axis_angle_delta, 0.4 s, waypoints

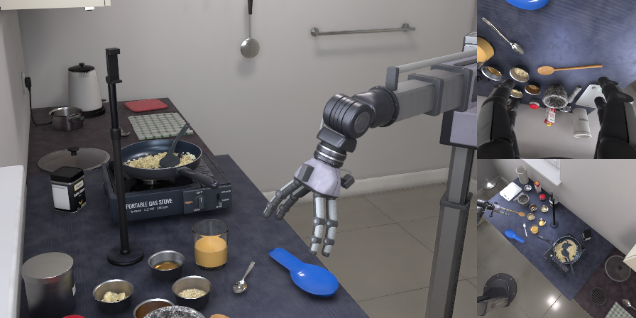R 766 -294 994, 31 -25 -92, 45 89 -9, 126, tips 18 -74 147, 18 74 147, -18 74 147, -18 -74 147. Camera 1690 116 1532, -80 -47 -36, -51 86 0

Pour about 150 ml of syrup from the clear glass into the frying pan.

position: -7.3 -6.4 1.8; rotation: -0.32 -0.60 -0.73 13.4
